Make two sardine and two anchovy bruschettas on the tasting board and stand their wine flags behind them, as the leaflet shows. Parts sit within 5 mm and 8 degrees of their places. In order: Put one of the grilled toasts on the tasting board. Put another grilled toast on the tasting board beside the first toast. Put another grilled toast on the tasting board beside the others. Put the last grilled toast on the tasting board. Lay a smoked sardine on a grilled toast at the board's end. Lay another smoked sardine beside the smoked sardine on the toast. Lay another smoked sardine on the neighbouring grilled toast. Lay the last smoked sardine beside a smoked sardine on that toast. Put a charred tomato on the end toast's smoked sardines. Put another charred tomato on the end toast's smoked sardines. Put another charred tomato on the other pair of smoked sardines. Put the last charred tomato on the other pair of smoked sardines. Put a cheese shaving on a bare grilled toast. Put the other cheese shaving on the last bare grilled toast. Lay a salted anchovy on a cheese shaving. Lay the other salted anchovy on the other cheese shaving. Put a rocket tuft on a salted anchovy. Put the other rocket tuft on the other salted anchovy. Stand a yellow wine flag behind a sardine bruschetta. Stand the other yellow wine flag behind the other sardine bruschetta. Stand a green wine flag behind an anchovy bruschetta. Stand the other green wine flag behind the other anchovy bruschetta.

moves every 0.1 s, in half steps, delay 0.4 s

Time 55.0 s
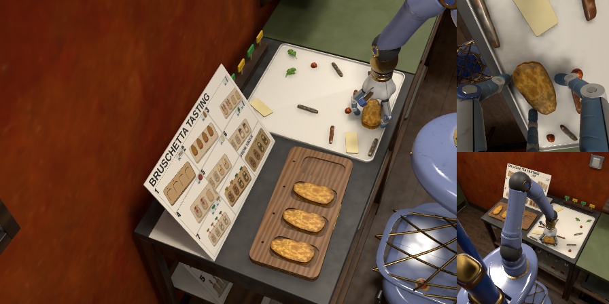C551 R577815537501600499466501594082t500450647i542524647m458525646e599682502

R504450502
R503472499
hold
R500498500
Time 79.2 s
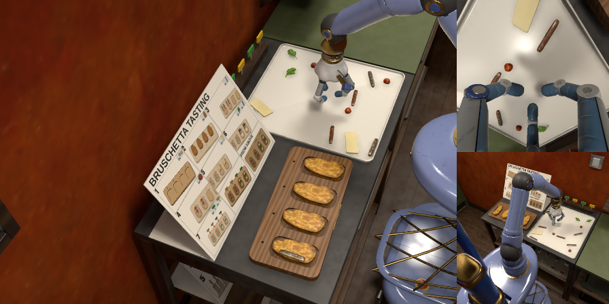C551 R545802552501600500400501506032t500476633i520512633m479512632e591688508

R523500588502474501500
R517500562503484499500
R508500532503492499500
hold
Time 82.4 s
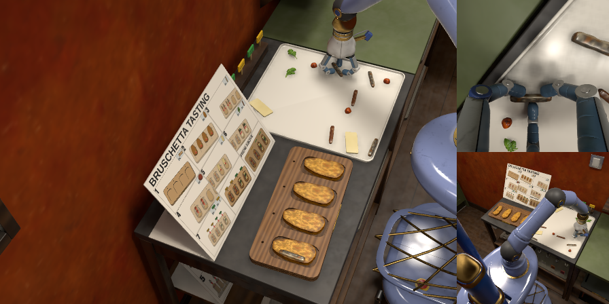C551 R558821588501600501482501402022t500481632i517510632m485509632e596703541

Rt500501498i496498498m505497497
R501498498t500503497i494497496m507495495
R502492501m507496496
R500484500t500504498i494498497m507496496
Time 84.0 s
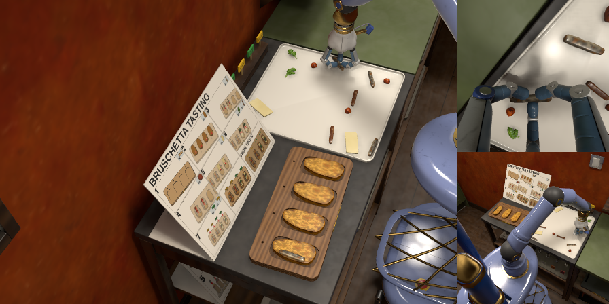C551 R558814588501600501482501402014t500485631i512505630m486508632e599699538

R463480371498544499500i495501499
R461494366498550499500i495501498
R460498364498556499500e482480421
R461500366498558499500m508496495
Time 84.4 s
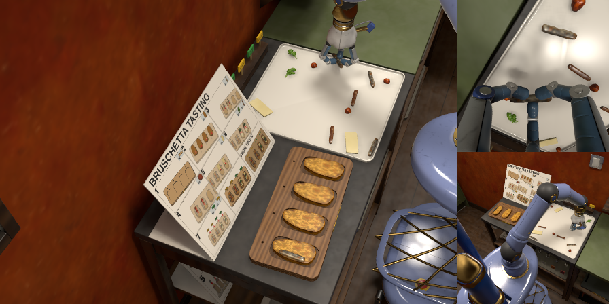C551 R554802576500600502467502406014t500485631i512505630m486508632e600690526

R460500364498560499500
R461500366497560501500
R460500368499562502500
R462500369500564500500
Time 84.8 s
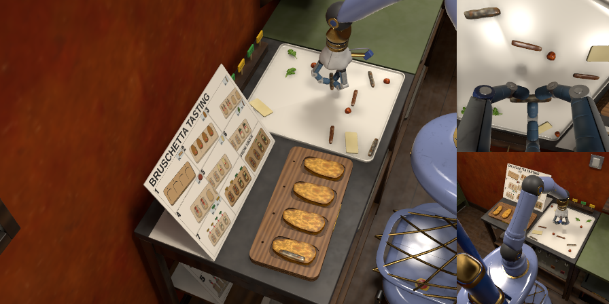C551 R545801548500600501435501424014t500485631i512506631m486508632e596685510

R464500370498564499500
R462500369497564501500
R462500369497564501500
R460500368498562499500
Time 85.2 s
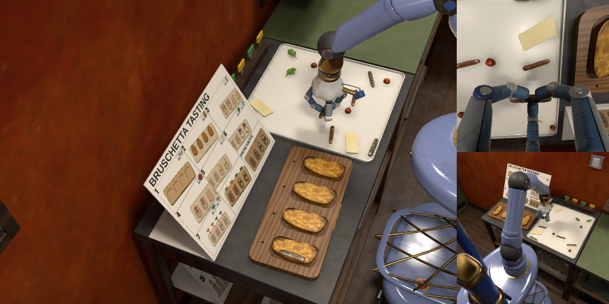C551 R537801519500600502408500460014t500485631i512506631m486508632e594684495

R460498368498562499500e485522422
R461500366499560502500
R462500364499558502500
R461500366499556502500
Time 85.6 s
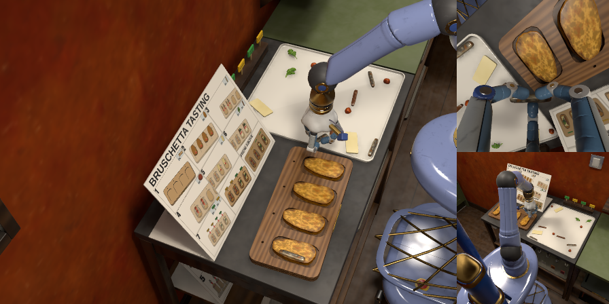C551 R529801492500600501400500506014t500485631i512506631m486508632e590687481

R460502368497554501500
R461506366497550501500
R461514371499544502500
R468530391499534502500
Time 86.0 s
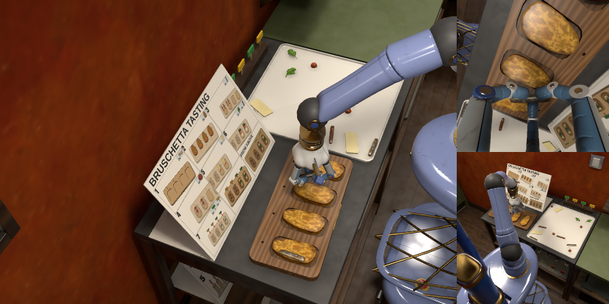C551 R520801463500600501412500547014t500485631i512506631m486508632e587694464

R476546423499522502500
R486546461497510501500
R495538487
R499522502
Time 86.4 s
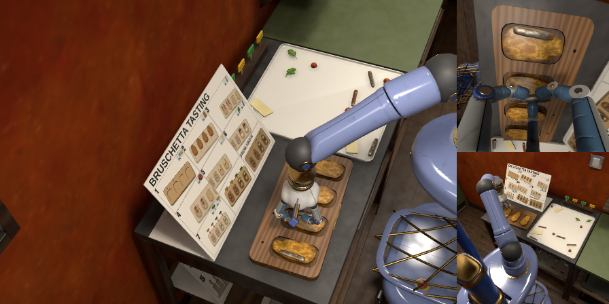C551 R511804433500600502435499576014t500485631i512506631m486508632e583706450

R498508504499500502500
Ri495502498m508495495
hold
hold
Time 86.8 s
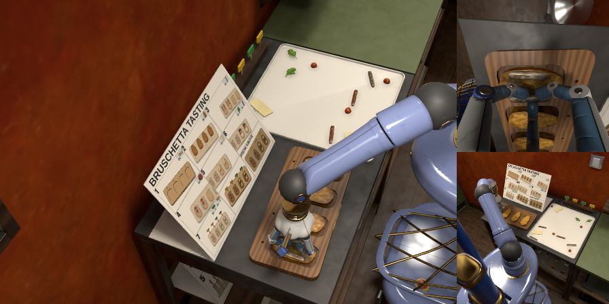C551 R509812428500600501438499579014t500485631i512506631m486508632e580713447

Ri496499498m507496496
hold
hold
Rt500501499i498500499m504498498
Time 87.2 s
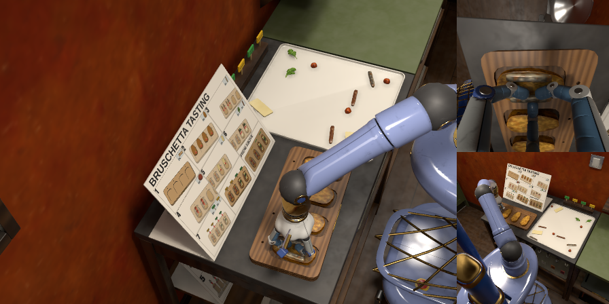C551 R509812428499600501438499579014t500485631i512506631m486508632e580713447

R499502502500498500500t500501500i500501500m500499500
Rt500499500i501501500m499500500
R500498500t500498500m499501500
R500488500t500497500i502502500m498501499
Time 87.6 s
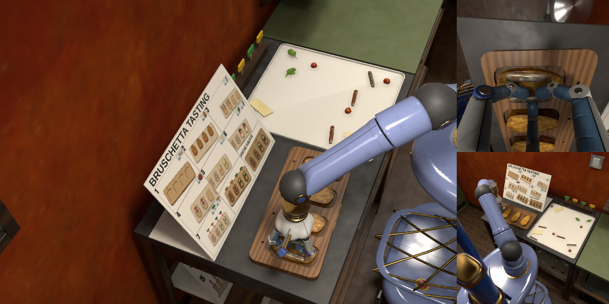C551 R509812428499600501438499579014t500485631i512505631m486508632e580713447

R501476503t500497500i503502500m498501499
R508460517t500494501i506505501m495503500
R517450536500496500500
R531456570500490500500t500496501i504504502
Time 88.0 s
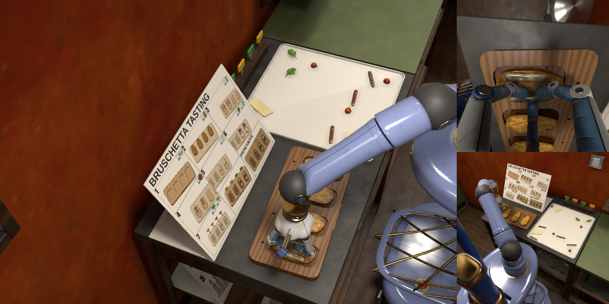C551 R509811428499600501438499578019t500482631i514506631m484509632e580712447

R546470602500486500500i502502501
R554486618501484498500e535434550
R559494623501482498500e532444553
R558500624503478499500
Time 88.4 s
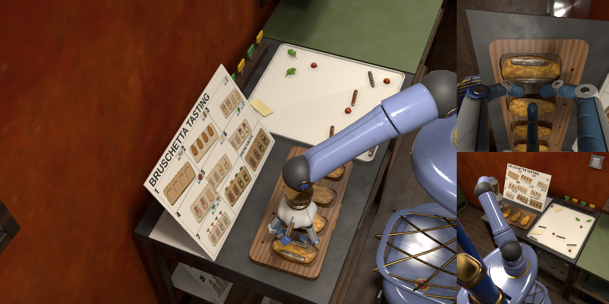C551 R514802439499600500434499575031t500477632i520511632m479512632e584703452

R559500627503476499500
R557502626501476498500
R558502624501476498500
R557502626503476499500
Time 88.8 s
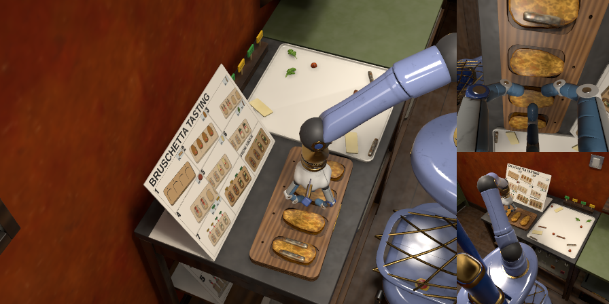C551 R525801461499600500425499567032t500476632i520512632m479512633e591690464

R558500624503474499500
R558500624502474496500
R557502626501474498500
R557502626503474499500
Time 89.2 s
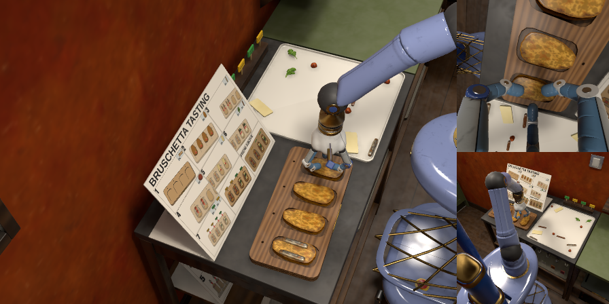C551 R539802491499600500414499550032t500476632i520512632m479512633e597683478

R558502624503474499500
R558500624501474498500
R557502626501476498500
R556502624503478499500e503506549
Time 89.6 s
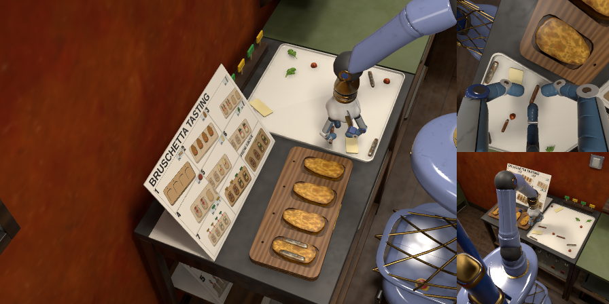C551 R551802517499600500405499532032t500476632i520512632m479512633e601679491

R556502624503478499500e500508550
R557500626503478499500e500512556
R558500624503480499500
R554502614501482498500i501500500
